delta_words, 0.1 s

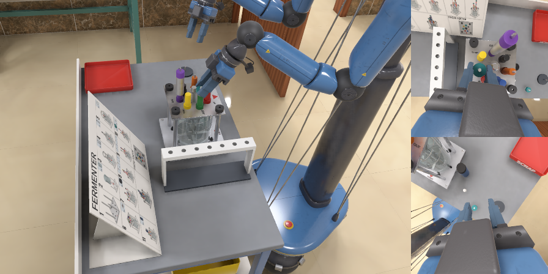R 10 730 1236, -25 90 -34, -81 0 59, 40. L 38 702 888, -55 84 -7, -13 0 99, 29. Base. Camera 959, 5 72 70, 100 -7 0

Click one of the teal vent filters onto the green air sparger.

R left 2 down 1 tipaway 0 L down 8 tipright 1 close 29 B500500500
